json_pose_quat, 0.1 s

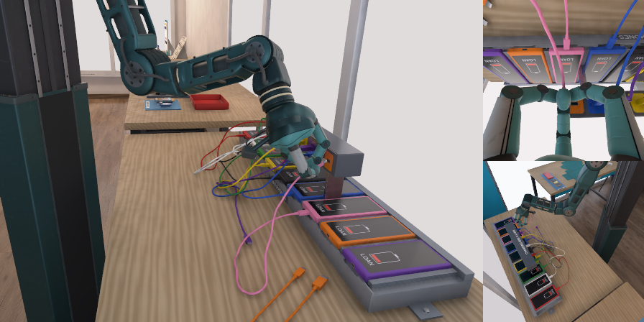R 582 -27 142, 51 32 -80, -10 94 32, 13, tips 0 -13 134, 14 8 135, 14 -8 124. Base. Camera 631 -717 412, -27 89 -36, 95 30 4
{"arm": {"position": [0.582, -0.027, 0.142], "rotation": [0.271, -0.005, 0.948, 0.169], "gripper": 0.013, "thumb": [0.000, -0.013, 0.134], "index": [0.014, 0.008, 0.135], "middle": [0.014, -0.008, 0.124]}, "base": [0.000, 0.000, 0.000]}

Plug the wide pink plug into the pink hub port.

{"arm": {"position": [0.585, -0.025, 0.125], "rotation": [0.300, -0.006, 0.936, 0.184], "gripper": 0.000, "thumb": [0.000, 0.009, 0.113], "index": [-0.014, -0.010, 0.100], "middle": [0.007, -0.004, 0.134]}}
